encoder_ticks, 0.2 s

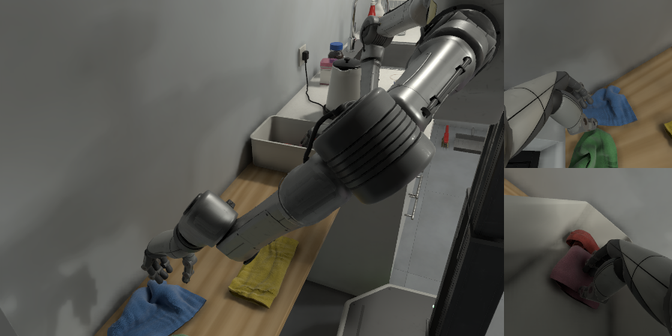R joints 44 56 -117 108 -27 -68 134, 461 -261 34, 21 -1 -98, 98 -5 21, 30, tips 15 27 134, 25 74 135, 6 74 135, -11 72 131. L joints 36 90 -83 100 11 -14 89, 550 551 183, 3 0 -100, -100 -1 -3, 31, tips 15 -27 134, 25 -75 135, 6 -74 135, -11 -75 131. Torso joints 926. Camera 139 1014 818, 35 -77 -54, -92 -38 -6
2549,2687,721,3279,1739,1278,3578,30,15,27,134,25,74,135,6,74,135,-11,72,131,2453,3072,1107,3183,2175,1889,3059,31,15,-27,134,25,-75,135,6,-74,135,-11,-75,131,926

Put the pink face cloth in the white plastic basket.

2550,2689,720,3284,1747,1279,3573,48,13,14,134,25,83,135,6,82,135,-11,78,131,2453,3072,1107,3183,2176,1889,3059,31,14,-27,134,25,-75,135,6,-75,135,-11,-75,131,926
